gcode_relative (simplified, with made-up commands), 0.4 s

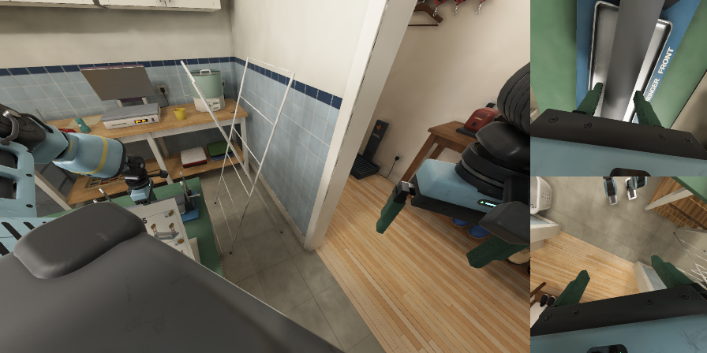R 346 -116 1193, 0 0 -100, 0 100 0, 110. L 323 666 881, -1 1 -100, -68 -73 0, 56. Base. Head 27 40. Camera 105 39 1441, 68 35 -64, 45 -89 0

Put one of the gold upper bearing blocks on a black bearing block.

T2 G91 G1 X-5.9 Y2.4 Z45.2 A0.6 B0.8 C-0.5 S55.5
